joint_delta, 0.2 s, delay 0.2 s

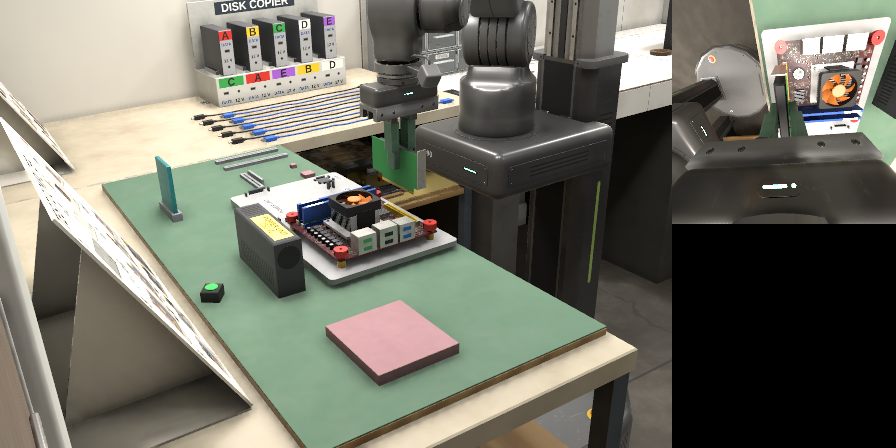R joints -35 29 111 0 40 -54, 391 153 133, 0 -1 -100, 100 0 0, 14. Torso joints 483. Base. Camera 966 997 483, -43 -80 -41, -87 50 -6

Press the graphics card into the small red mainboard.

R489546508503444509486 B500500500
